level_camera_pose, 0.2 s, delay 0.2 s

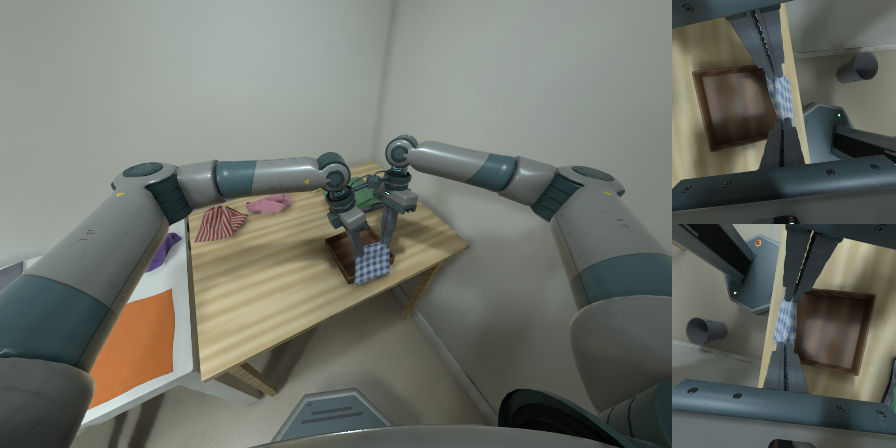R 150 526 431, -5 96 -29, -46 24 86, 2. L 65 526 388, 29 95 -12, 41 -24 -88, 3. Base. Camera 662, 0 73 68, 100 0 0
R537631358495596471454524586002 L516632347529595488541476412003 B500500500

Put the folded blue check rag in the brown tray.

R533635367496595470454525585003 L511635357530595486541475413003
